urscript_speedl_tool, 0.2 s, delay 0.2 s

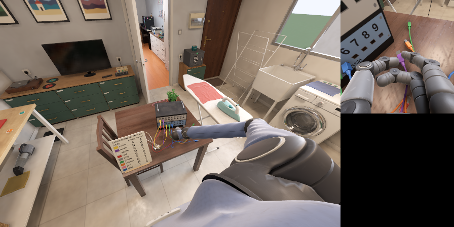R 122 948 742, 29 66 69, 78 25 -57, 0, tips 0 -6 166, 15 19 178, -15 -25 119. Base. Camera 1736, 0 69 72, 100 0 0

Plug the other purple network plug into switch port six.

speedl(in_tool([0.003, -0.011, -0.007, 0.31, -0.16, -0.28]), a=5)
rq_move(255)
set_thumb([0.000, 0.000, 0.000])
set_index([0.000, 0.000, 0.000])
set_middle([0.000, 0.000, 0.000])
set_base([0.000, 0.000, 0.00])
